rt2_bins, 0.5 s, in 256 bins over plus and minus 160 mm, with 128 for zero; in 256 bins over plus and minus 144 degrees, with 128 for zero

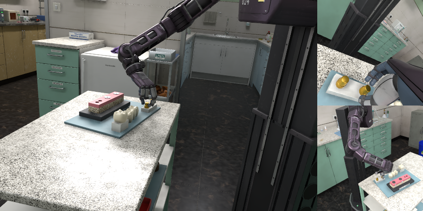R 293 -296 42, -4 7 -100, -49 87 9, 27, tips 13 20 105, 20 59 105, 5 60 105, -9 34 55, -18 33 50. Base. Camera 576 609 360, -32 -89 -32, -95 31 8

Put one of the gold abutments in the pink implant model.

0 128 128 128 128 128 128 218 128 135 128 128 121 128 128 121 128 128 128 128 128 128 128 128 128 128
